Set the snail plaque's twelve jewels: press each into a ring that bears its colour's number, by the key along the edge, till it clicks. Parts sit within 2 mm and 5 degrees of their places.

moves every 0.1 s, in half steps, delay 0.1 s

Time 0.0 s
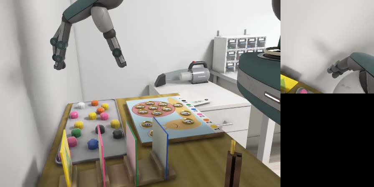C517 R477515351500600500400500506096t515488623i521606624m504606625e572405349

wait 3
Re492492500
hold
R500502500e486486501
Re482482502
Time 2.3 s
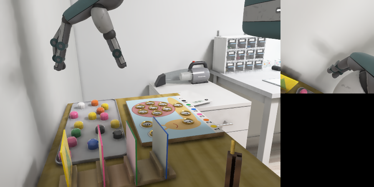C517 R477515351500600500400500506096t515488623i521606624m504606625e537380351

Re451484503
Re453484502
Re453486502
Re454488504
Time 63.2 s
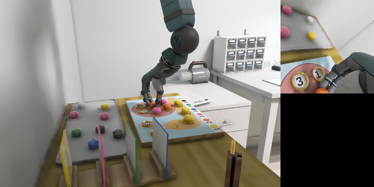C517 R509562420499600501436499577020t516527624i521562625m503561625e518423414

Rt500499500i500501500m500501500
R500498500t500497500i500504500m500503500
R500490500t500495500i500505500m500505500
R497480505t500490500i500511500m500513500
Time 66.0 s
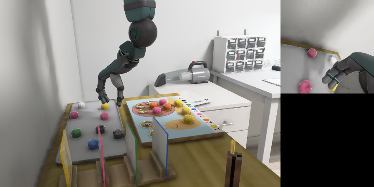C517 R472557409499600501416498554041t515519624i521575625m504576625e501417395

R488514490
hold
R498500498
hold
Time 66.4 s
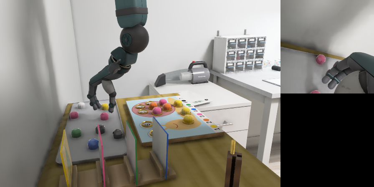C517 R470559408499600501415498552041t515519624i521575625m504576625e500419393

R500504500t500504500i500496500m500495500
R500518500
R500532500t500504500i500496500m500495500
R500530500t500503500i500496500m500495500
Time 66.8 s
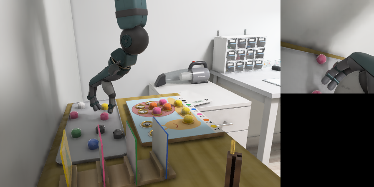C517 R470562408499600501415498552034t515522624i521572625m504571625e500422393

R500516500t500503500i500496500m500495500
Rt500503500i500496500m500495500
Rt500503500i500496500m500495500
Rt500504500i500496500m500495500
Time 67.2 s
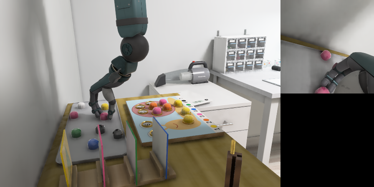C517 R470565408499600501415498552026t515525624i521567625m504565625e500425393

Rt500504500i500496500m500494500
Rt500499500i500496500m500499499
Rt500501500i499500500m501498499
Rt500506499i499498499m501497499
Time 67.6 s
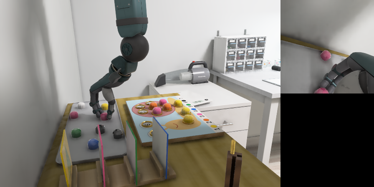C517 R470565408499600501415498552022t515525625i521563625m504562625e500424393

R500498500t501512498i500496499m500496499
R502480500
R509460502500502500500i500495499m500495499
R536450504500506500500i499494498m501495498
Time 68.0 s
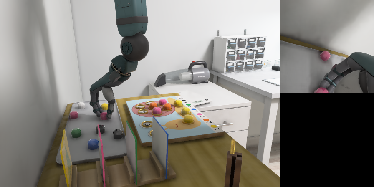C517 R470562408498600501415498552019t516528625i521563625m504562626e500420394

R563454508500510500500t500509498
R581472513500514500500t500510497
R589492513500518500500t500512497i500494498m500495498
R591504514500518500500t500513496i500493498m500494498
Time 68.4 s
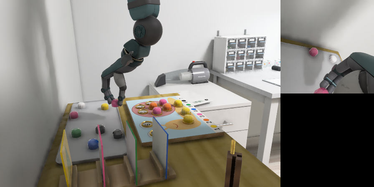C517 R484554410498600501419498559019t516528625i521563625m504562626e505414400

R587510513500518498500t500514496
R561514509500514498500t499509498i500495499m500495499
R534514507m500495498
R515510503
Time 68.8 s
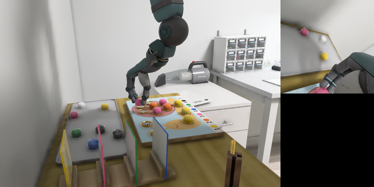C517 R499556412498600501427498568019t516528624i522563625m504562626e510418407

R504504501500502500500
hold
hold
R498514502
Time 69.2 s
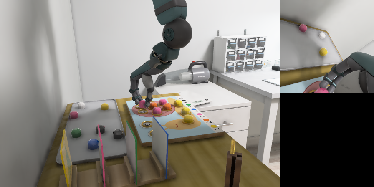C517 R500557412498600501427498569019t515527625i522562625m504561626e511419407

R498526502
R498524502
R500514502
R500506500
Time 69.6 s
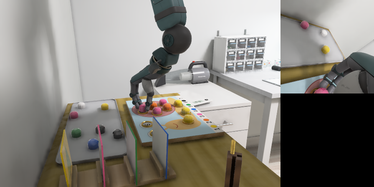C517 R500561412499600501427498569019t515527625i522562625m504561626e511423407

hold
hold
R500502500t500508498i499497499m500497499
Rt500503500i500499500m500499500
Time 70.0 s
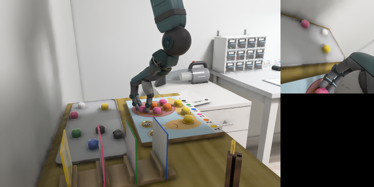C517 R500562412499600501427498569019t515527625i521562625m504561626e511423407

Rt500499500i500501500m500501500
R500500500t500497500i500503500m500503500
R500490502t500495500i500505500m500505500
R497480505t500489499i500512500m500515499
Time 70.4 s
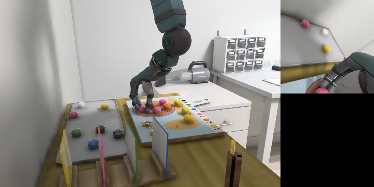C517 R500562412499600501427498569024t515525625i521565625m503564626e511422407

R489472515t500493500i500510500m500511500
R481472525t500497500i500506500
R479486527500502500500m501501500
R482500522t500501500
